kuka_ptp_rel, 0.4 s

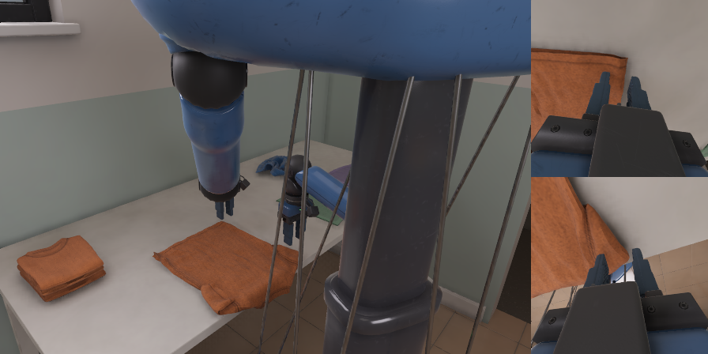R joints -22 -6 112 0 -106 7, 372 -95 859, 0 0 -100, 27 -96 0, 36. L joints -18 33 57 0 -90 38, 600 51 851, 0 0 -100, 34 -94 0, 27. Torso joints 732. Base. Camera -504 365 1484, 85 -35 -40, -38 -93 2

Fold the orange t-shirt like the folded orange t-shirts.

R: PTP_REL {A1 -0.46, A2 0.25, A3 -0.61, A4 -0.01, A5 0.38, A6 3.02}
L: PTP_REL {A1 0.07, A2 1.88, A3 -3.58, A4 -0.04, A5 1.39, A6 4.00}
